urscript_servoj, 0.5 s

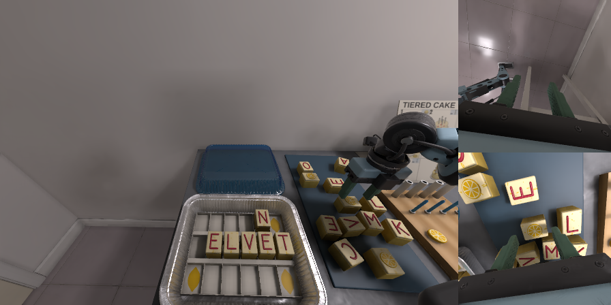R joints 126 82 -92 117 -88 92 -132, 421 -426 84, 0 0 -100, -23 -97 0, 61. L joints 123 85 -72 131 103 -104 -54, 354 382 159, 1 -1 -100, 98 -19 1, 50. Torso joints 341. Base. Head -10 38. Camera 220 -16 454, 77 -14 -62, -18 -98 0
servoj([2.2060, 1.4290, -1.6021, 2.0382, -1.5371, 1.6078, -2.2974]) # right
rq_move(114) # right
servoj([2.1502, 1.4888, -1.2583, 2.2879, 1.7991, -1.8147, -0.9367]) # left
rq_move(140) # left
set_torso([0.341])
set_base([0.000, 0.000, 0.0000])
set_head([-0.1824, 0.6691])

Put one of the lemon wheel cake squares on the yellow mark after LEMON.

servoj([2.1381, 1.4304, -1.6308, 2.0413, -1.5913, 1.5252, -2.2958]) # right
